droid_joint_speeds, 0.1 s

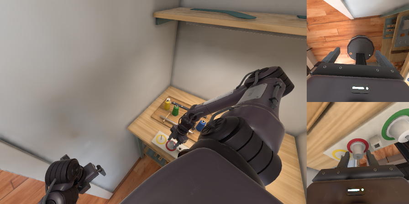R joints 25 93 -82 110 -25 6 26, 265 -371 873, 11 36 -93, -96 29 0, 52. L joints -9 -5 -17 119 -20 -113 35, 366 84 982, 0 0 -100, 0 -100 0, 110. Torso joints 871. Base. Head -43 45. Camera 113 -59 1585, 51 -48 -71, -68 -73 0

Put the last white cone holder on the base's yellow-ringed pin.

[0.08, 0.34, 0.12, 0.34, -0.15, 0.05, 0.11, 0.53, 0.00, 0.00, 0.00, 0.00, 0.00, 0.00, 0.00, 0.00, 0.000, 0.000, 0.000, 0.00, 0.00, 0.00]
